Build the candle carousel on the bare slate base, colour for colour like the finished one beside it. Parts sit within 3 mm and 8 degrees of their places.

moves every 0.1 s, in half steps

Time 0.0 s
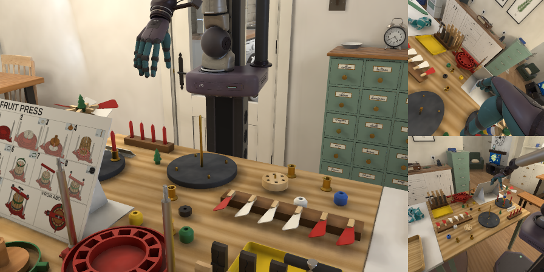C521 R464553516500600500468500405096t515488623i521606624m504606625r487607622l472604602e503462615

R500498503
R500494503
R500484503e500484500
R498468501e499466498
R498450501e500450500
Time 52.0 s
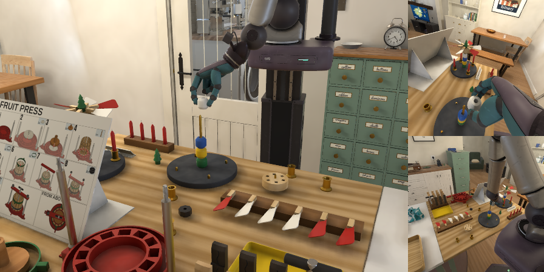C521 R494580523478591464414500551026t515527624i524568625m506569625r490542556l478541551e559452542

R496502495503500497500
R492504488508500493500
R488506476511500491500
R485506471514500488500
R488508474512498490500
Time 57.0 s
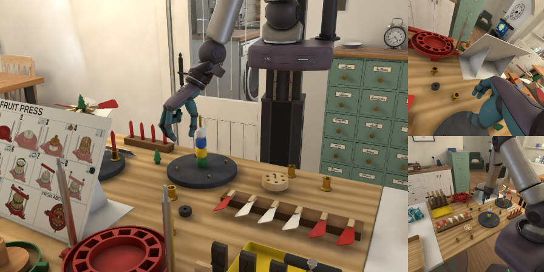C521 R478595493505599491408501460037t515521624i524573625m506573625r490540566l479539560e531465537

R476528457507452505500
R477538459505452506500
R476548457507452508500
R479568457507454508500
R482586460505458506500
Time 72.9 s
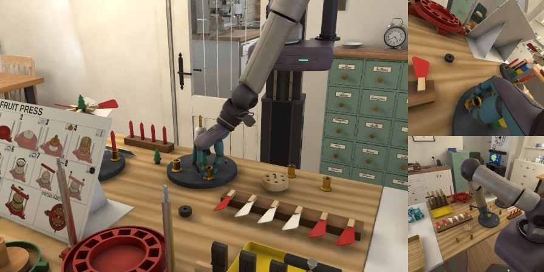C521 R497625498499600497404498471012t515532624i524560626m506559625r490543556l478542551e560495511

hold
Rt502514496i498491497m500496499
Rt502516495i498490496m500495498
Rt502518494i498489496m500494498
Rt501509498i499494499m500497499
Rt501500500i500500501m499500500
Rt500498500i500502500m500502500
Rt500496500i500504500m500505500
Rt500491500i500511499m501511500r500499502l500499501
R500500503t500491500i500511499m500511500r501496503l500500503
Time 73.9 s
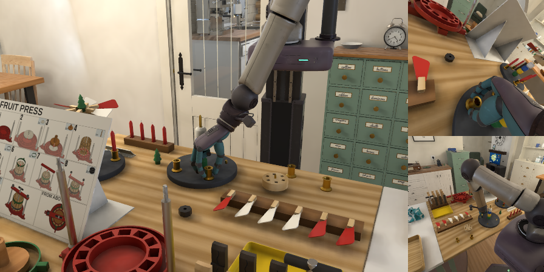C521 R497625498499600497404498471026t515526625i524567626m506567625r490542557l478541552e560495511

R500492503t500495500i500507499m500507500r500499505l500499504
R500478503i500501500m500502500r500499504l501497504
R501460502500498500500t500498500i500501500m500502500r500502505l501498505
R508446501500496500500r500499505
R531442497500490500500r500499504
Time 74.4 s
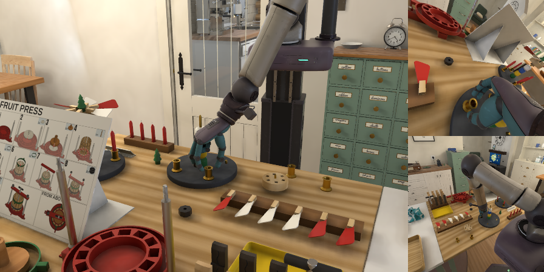C521 R498619498499600497405498470037t515521624i524573625m506573625r490541564l478539558e561490513

R564446492500480500500r500499503l500500502
R597456487500472500500
R619468485502466499500
R629480484502462499500
R630488483502462499500
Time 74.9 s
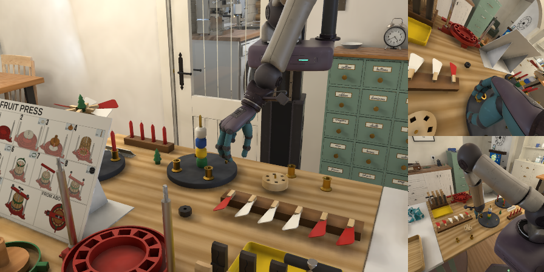C521 R519611495499600498413498450037t515520625i524573625m506573625r490540566l478539560e573479519

R630494483502460499500
R632498484502460499500
R632498484500460500500
R632500484500462500500
R632504481502462499500
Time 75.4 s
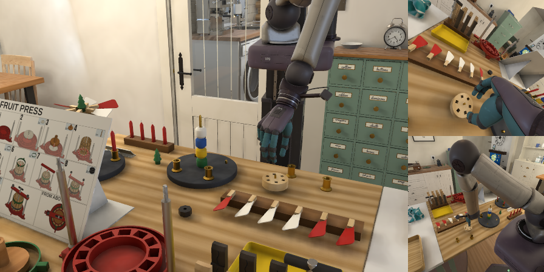C521 R547611492500600499431499427037t515520625i524573625m506573625r490540566l478539560e589477524

R630508483502462499500
R630516483502462499500
R629522484500462500500
R612530485500466500500
R586538489500474500500
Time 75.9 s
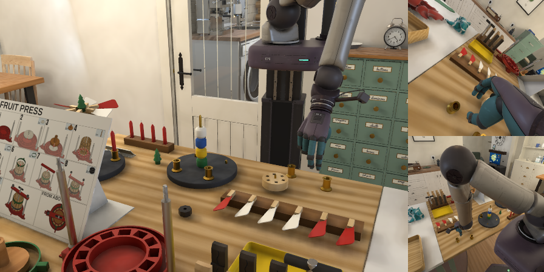C521 R574615488500600500453499412037t515520625i524573625m506573625r490540566l478539560e603479529

R554540495502484499500
R527534498
R508522501
hold
hold
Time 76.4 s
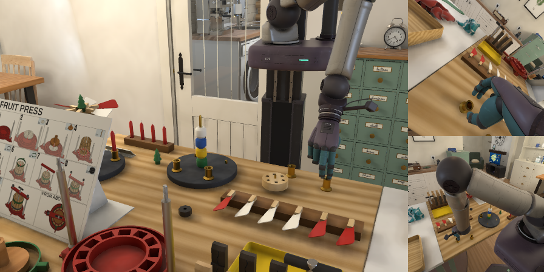C521 R579621487500600500457500410037t515520625i524573625m506573625r490540566l478539560e607485528

hold
R500510503
R501524504498500501500t500505500i500496500m500496500
R501538504
R501544504i500496500m500496500
R501538502t501504499i500499500m500499500
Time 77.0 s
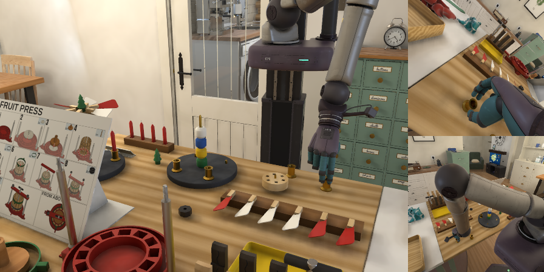C521 R579627487500600500457500410029t515525624i524569625m506570625r490540566l478539560e608490526

R498528501t501509498i499497499m500497499r500500498l501500498
Rt500503499i500499500m500499500r500500499l501500500
Rt500507498i500497499m500496499r500500498l501500498
Rt501510497i500494499m500494498r500500497l500500497
Rt501506499i499496500m500496499l501500497
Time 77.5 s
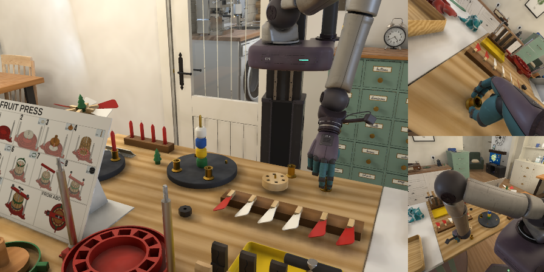C521 R579630487500600500457500410017t515534622i524565624m506565624r490540564l479539558e608494524

Rt501508498i499496499m500496499r500500497l501500497
Rt501508498i499496499m500496499r500500497l501501498
R500484503t500510497i500494498m500495498l500500498
R495466504m500495499r500500497l500500498
R479438513499506498500t500510497l500500498e496446522
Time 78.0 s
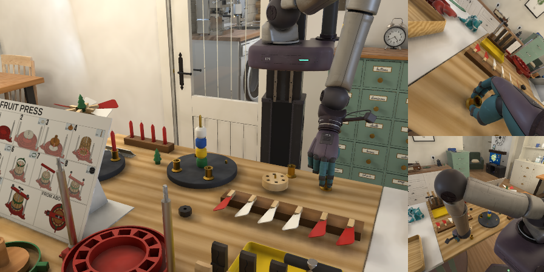C521 R579628487500600500457500410013t515536622i524564624m506564624r490540560l479539554e608492525

R457422524499514498500i499494499m500494499r500501497l500501498e487430527
R428424542500526500500t501510497m500494498e477432522
R405440553500534500500m500493498l500501499
R388460560500540500500t501511497i499493499r499501499l500501499
R382476562498542501500
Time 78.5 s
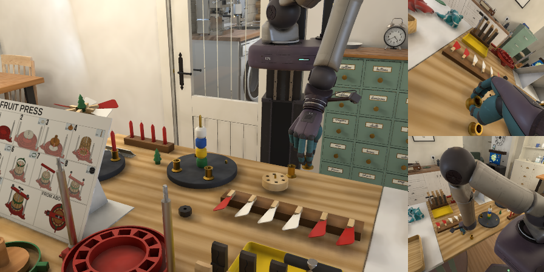C521 R565615495500600499442500419012t515535623i524563625m506563625r490541557l479541552e601479528

R379486565498544501500
R380494566498544501500t501513496i499493498m500492497r500502499
R379500568500544500500
R380504566500544500500
R380506566501544502500
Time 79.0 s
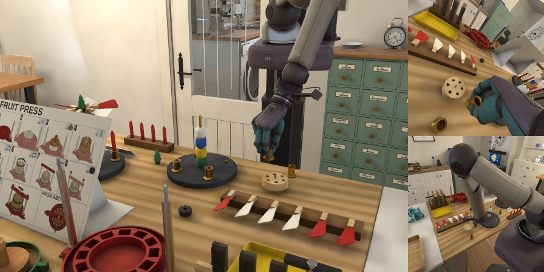C521 R539614508500600499419499441012t515535623i524562625m507563625r490543556l478541551e586479521

R380506566501544502500
R383508564500542503500
R389510561498540501500
R411514550498532501500
R435516538500522500500
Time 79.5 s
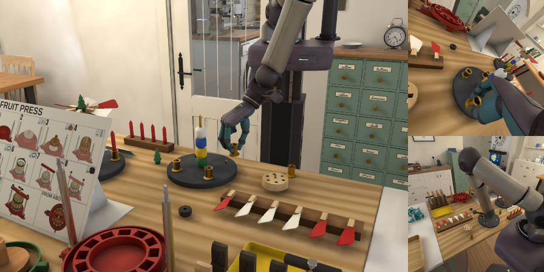C521 R516616520499600499405498468012t515535623i524562625m506562625r490543556l478541551e568483516

R463518521500512500500t502514495i498492497
R482518510e491524489
Re502518493
hold
R500500503
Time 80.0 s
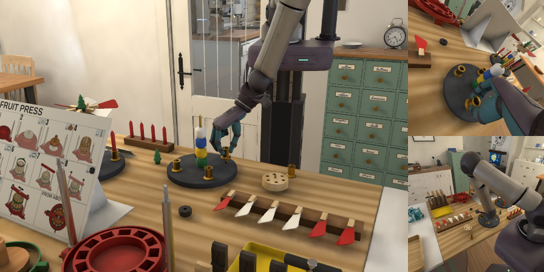C521 R511619523498600499404498473012t516535623i524563625m506562625r490543556l478541551e564487514

hold
hold
R500504503
R501510504
R501514504
R500516503
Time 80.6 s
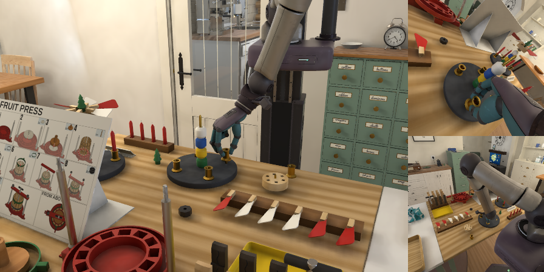C521 R511621523498600499404498473012t516535623i524563625m506562625r490543556l478541551e564489513

R500516503
R500516503498500501500
R500516503
R500514503497500500500
R500508503497500500500
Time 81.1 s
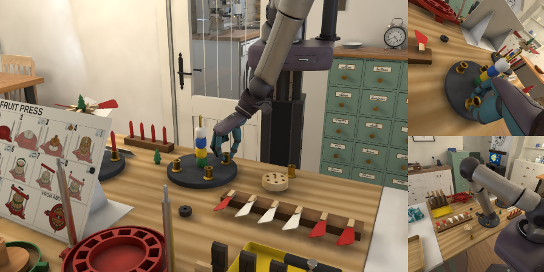C521 R511624523498600498404498473012t516535623i524562625m506562624r490543556l478541551e563493512

hold
Rt502515495i499493498m499494498
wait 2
R500504503t501508498i499496499m500497499
Rt500499500i499500500m501500500
Rt500498500i500502500m501503500
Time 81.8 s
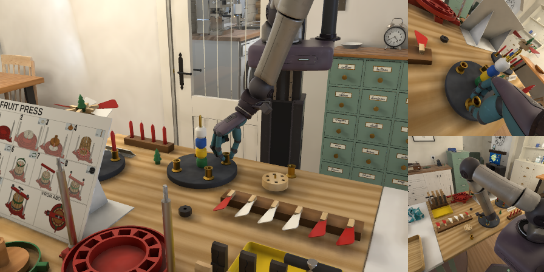C521 R511624523498600497404497473014t516534624i524563625m506562624r490543556l478541551e563493512

Rt500496500i500504500m501505500
Rt500492500i500507500m500508500r500499502l500499502
R498498501t500491500i500508500m500507500r500497503l501497503
R498484501t500493501i500504501m500504501r500498506l500498505
R498468501t500494501i500504500m500504501r500499504l500499503
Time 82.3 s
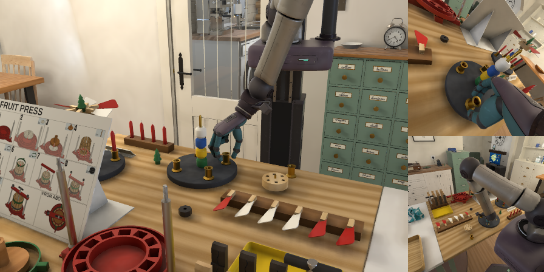C521 R511624523498600498404497473032t515524624i524571626m506571625r490540560l478539555e562493512

R504450502i500502500l500500502
R516438497t500497500r500500502l501500502
R546438486500506500500r500500502
R578446474502510499500r500500502
R600464469502512499500r500500502l500500502
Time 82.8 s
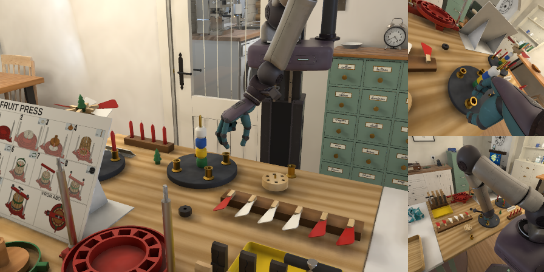C521 R519612521498600498403498476038t515520624i524573625m506573625r490541563l479539557e574481518

R604480468502512499500r500500502
R596492473502512499500r500500502
R581500478502512499500l500500501
R571504478
R564504476500506497500e701632617
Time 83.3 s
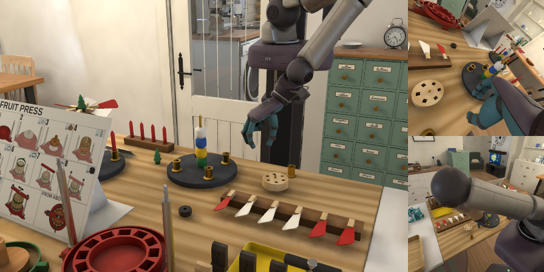C521 R538611515499600500401499484038t515520624i524573625m506573625r490541566l478539559e616489532

R566504475499506498500e652622615
R580512473500510497500e622614619
R593524470502514499500
R588538474502512499500
R567546482
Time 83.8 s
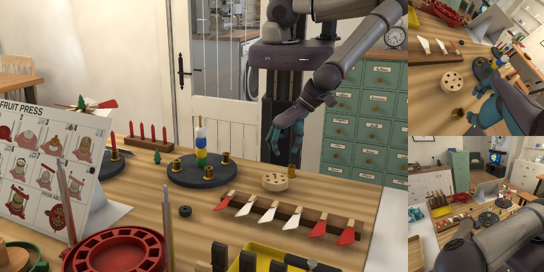C521 R556616509500600500400500491038t515520624i524573625m506573625r490541566l478539560e642514556

R535544491502506499500
R515534495
hold
hold
hold
hold
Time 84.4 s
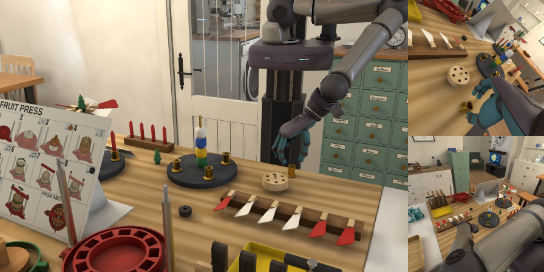C521 R559621508500600500400500493038t515520624i524573625m506573625r490541566l478539560e644521559

R500512503
R501526504t500505500i500495500m500495500
R501540504497500500500
R500544503i500495500
R500538503t500503500i500499500
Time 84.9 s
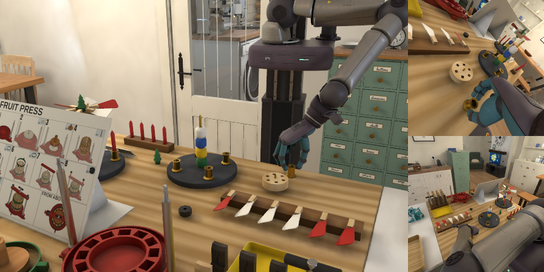C521 R559628508500600499400500493028t515525624i524568625m506568625r490541566l478539560e643524558

R498528501t500508498i499496499m500496498r500500498l501501498e500530503
Rt500502500i500498500m500498500r500499500l501500500e501518504
R498506501t500499500i500500501m500501500r500500501
Ri500502501m500502501l500500501
Rt500503500i500495500m500496500r500500501
Rt500509500i500493499m500490500
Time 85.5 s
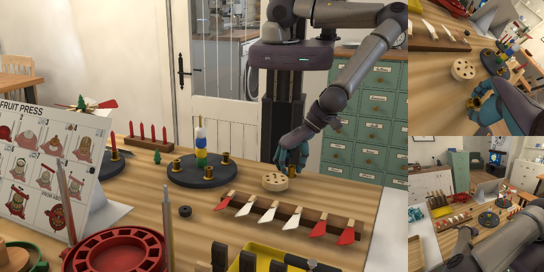C521 R559631508500600499400500493025t515527624i524567626m506567625r490540566l479539559e643527558

Rm500493500
Rt500503500i500495500m500495500
Ri500499500m500498499
Rt500508497i499496498m500495497r500500498l500500498
Rt501516494i499494497m499493496r500500497
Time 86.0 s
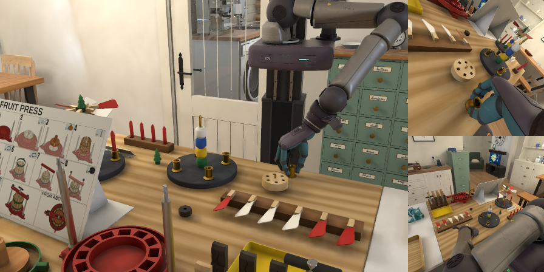C521 R559630508500600499400500493015t515531624i524561625m506561625r490540566l479539559e643527558

Rt501517494i499493497m499492496l501500497
R498496501i499493498r500500497
R498482501m500492497r500500497l501501497
R495462504t502514496r500500497
R484430509i498492498r500500497l500500498
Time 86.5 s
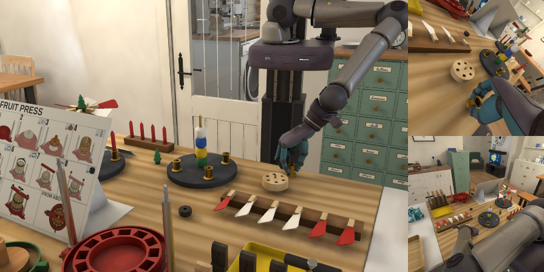C521 R559628508500600499400500493012t515533623i524561625m506561625r490540561l479540555e643526558

R468404515r500500497l500500498
R442394524e485408479
R417402535e464404455
R395420543500498500500t502515495r499501498l500501498
R387438547
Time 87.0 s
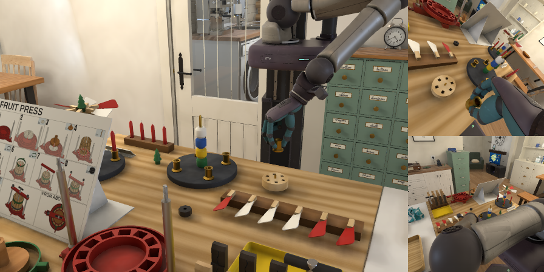C521 R547609513501600499400501493012t515533624i524561625m506560625r490540558l479540553e638506551

R403456541501496502500
R427472532501494502500r500501499l500501499e389396424
R447482527501492502500e370394435
R453484525e323372439
R453482522500494500500r500502499e315380457
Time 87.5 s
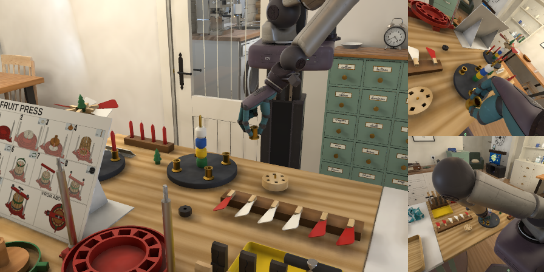C521 R531603520500600500401500489012t515533624i524561625m506560625r490541556l478542551e611481533

R446478523500490500500e313400474
R434474528498480501500e316420492
R422470533498474501500e315430506
R414466535497466500500e314438523
R409464536497460500500e321444544
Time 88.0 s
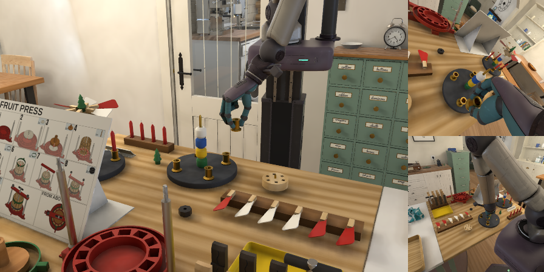C521 R517597525500600500403500475012t515533624i524561625m506560625r490543556l478542551e571463531

R414466538498454501500e331452559
R418470537498452501500e347462571
R421478534498450501500e363474574
R421490534498450501500
R424514534500452500500
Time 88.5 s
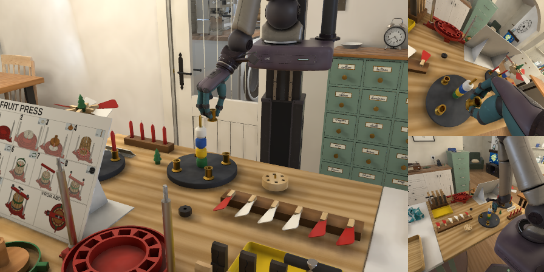C521 R499592532499600499417499444012t515533624i524561625m506560625r490543556l478542551e539455544

R428544533500454500500
R440580528500460500500
R455608521497468500500
R472616514497478500500
R485606510
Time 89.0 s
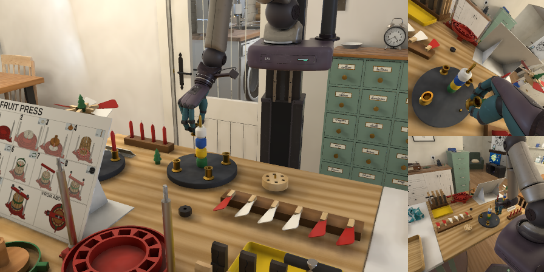C521 R487608536499600498435498424012t515533624i524561625m506560625r490543556l478542551e513471545

R495580507
R501552504
R501528502
Rt501509497i499494498m500496499
hold
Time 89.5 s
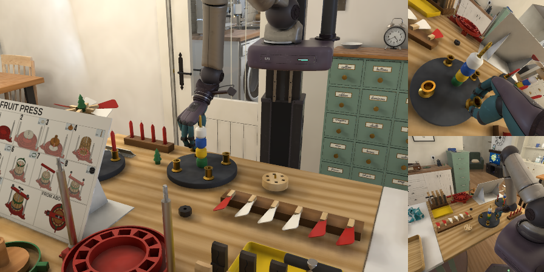C521 R486620537499600498437498423012t515533624i524561625m506561625r490543556l478542551e506484541

hold
Rt501510497m500495498
hold
hold
R503504503
R504512505
